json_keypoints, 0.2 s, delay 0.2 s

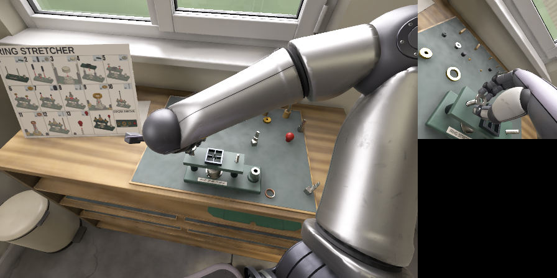R 414 -89 946, 1 -2 -100, 77 -64 2, 16, tips 12 26 105, 20 55 105, 5 54 105, -8 35 48. Base. Head -20 51. Camera 122 -27 1349, 59 -21 -78, -34 -94 0
{"arm": {"points": [413.6, -86.3, 1065.7, 400.8, -77.4, 945.4, 428.1, -100.3, 946.1], "thumb": [11.6, 26.1, 104.8], "index": [20.3, 55.1, 105.3], "middle": [5.3, 53.6, 105.0], "ring": [-8.5, 35.4, 48.0]}, "base": [0.0, 0.0, 0.000], "head": [-0.351, 0.895]}

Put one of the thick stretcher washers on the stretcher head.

{"arm": {"points": [413.6, -86.3, 1058.6, 406.7, -82.2, 938.4, 422.5, -95.5, 938.8], "thumb": [11.8, 32.9, 103.3], "index": [19.9, 52.0, 104.5], "middle": [5.3, 49.9, 104.0], "ring": [-8.5, 35.4, 47.9]}, "base": [-0.1, 0.0, 0.000]}
